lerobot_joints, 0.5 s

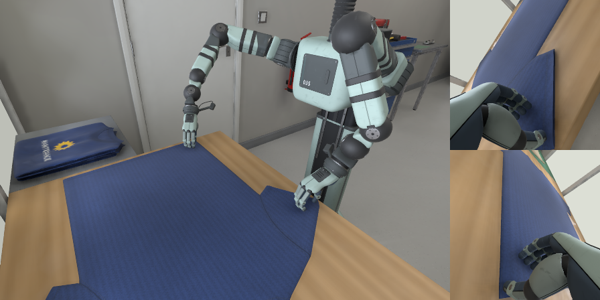R joints 115 45 29 95 7 -14 -86, 530 -233 13, 1 2 -100, 62 78 2, 37, tips 13 14 104, 18 64 105, 3 64 105, -10 65 102. L joints 122 -1 -33 131 -53 35 -44, 414 258 14, 2 0 -100, -97 26 -2, 37, tips 13 -14 104, 18 -64 106, 4 -64 105, -10 -65 102. Torso joints 684. Base. Camera 912 569 517, -47 -71 -52, -83 56 0
{"right_j1.pos": 115.0, "right_j2.pos": 45.4, "right_j3.pos": 29.0, "right_j4.pos": 95.3, "right_j5.pos": 7.0, "right_j6.pos": -14.4, "right_j7.pos": -85.7, "right_grip.pos": 46, "right_thumb_x.pos": 12.7, "right_thumb_y.pos": 13.9, "right_thumb_z.pos": 104.3, "right_index_x.pos": 17.6, "right_index_y.pos": 63.6, "right_index_z.pos": 105.5, "right_middle_x.pos": 3.5, "right_middle_y.pos": 63.8, "right_middle_z.pos": 105.1, "right_ring_x.pos": -10.4, "right_ring_y.pos": 64.6, "right_ring_z.pos": 102.3, "left_j1.pos": 121.6, "left_j2.pos": -0.7, "left_j3.pos": -32.7, "left_j4.pos": 131.2, "left_j5.pos": -53.5, "left_j6.pos": 34.5, "left_j7.pos": -44.4, "left_grip.pos": 46, "left_thumb_x.pos": 12.9, "left_thumb_y.pos": -14.4, "left_thumb_z.pos": 104.2, "left_index_x.pos": 17.6, "left_index_y.pos": -63.6, "left_index_z.pos": 105.5, "left_middle_x.pos": 3.5, "left_middle_y.pos": -63.9, "left_middle_z.pos": 105.1, "left_ring_x.pos": -10.4, "left_ring_y.pos": -64.6, "left_ring_z.pos": 102.2, "t1.pos": 684.4, "forward.pos": 0.0, "left.pos": 0.0, "turn_left.pos": 0.0}

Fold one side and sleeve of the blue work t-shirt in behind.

{"right_j1.pos": 114.0, "right_j2.pos": 44.4, "right_j3.pos": 29.5, "right_j4.pos": 94.4, "right_j5.pos": 6.7, "right_j6.pos": -14.4, "right_j7.pos": -85.1, "right_grip.pos": 26, "right_thumb_x.pos": 12.3, "right_thumb_y.pos": 20.2, "right_thumb_z.pos": 104.4, "right_index_x.pos": 17.6, "right_index_y.pos": 52.9, "right_index_z.pos": 105.5, "right_middle_x.pos": 3.5, "right_middle_y.pos": 54.3, "right_middle_z.pos": 105.2, "right_ring_x.pos": -10.4, "right_ring_y.pos": 54.7, "right_ring_z.pos": 102.3, "left_j1.pos": 121.2, "left_j2.pos": -1.4, "left_j3.pos": -32.1, "left_j4.pos": 129.7, "left_j5.pos": -52.4, "left_j6.pos": 34.4, "left_j7.pos": -42.2, "left_grip.pos": 26, "left_thumb_x.pos": 12.8, "left_thumb_y.pos": -20.7, "left_thumb_z.pos": 104.3, "left_index_x.pos": 17.6, "left_index_y.pos": -52.7, "left_index_z.pos": 105.7, "left_middle_x.pos": 3.6, "left_middle_y.pos": -54.4, "left_middle_z.pos": 105.1, "left_ring_x.pos": -10.4, "left_ring_y.pos": -54.6, "left_ring_z.pos": 102.2, "t1.pos": 684.1, "forward.pos": 0.0, "left.pos": 0.2, "turn_left.pos": 0.0}
